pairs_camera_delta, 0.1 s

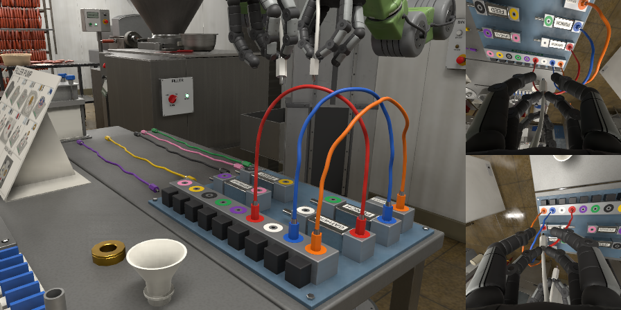R 55 -149 585, 26 96 6, -53 9 84, 22, tips 18 -19 147, 18 19 147, -18 10 146, -18 -9 146. L 149 -170 677, -24 97 3, 73 20 -65, 23, tips 18 19 147, 18 -19 147, -18 -10 147, -18 9 146. Base. Camera 355, 0 -96 -29

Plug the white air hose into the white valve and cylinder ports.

R: position x=-2 y=-1 z=+1 rotation rx=-0.2 ry=+0.1 rz=-0.2 grip=-1 thumb thumb_x=+0 thumb_y=+0 thumb_z=+0 index index_x=+0 index_y=+0 index_z=+0 middle middle_x=+0 middle_y=-52 middle_z=-50 ring ring_x=+0 ring_y=+51 ring_z=-50 | L: position x=-2 y=-1 z=+1 rotation rx=-0.1 ry=+0.0 rz=-0.2 grip=+1 thumb thumb_x=+0 thumb_y=+0 thumb_z=+1 index index_x=+0 index_y=+0 index_z=+1 middle middle_x=+0 middle_y=+54 middle_z=-53 ring ring_x=+0 ring_y=-53 ring_z=-52 | base forward=+1 left=+2 turn_left=+0.4
